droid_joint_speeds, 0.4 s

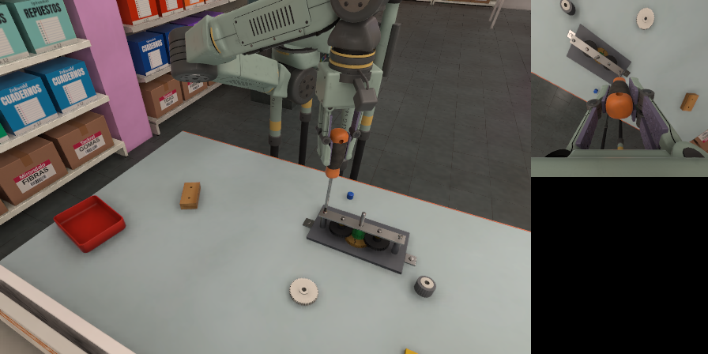R joints 15 112 -63 100 -63 111 53, 553 279 212, 1 0 -100, 67 -74 0, 30. Torso joints 598. Base. Camera 1002 440 520, -64 -45 -63, -57 82 0

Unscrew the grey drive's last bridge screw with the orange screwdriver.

[0.00, 0.00, 0.00, 0.00, 0.02, -0.01, -2.19, 1.00, 0.001, 0.000, 0.000, 0.000]
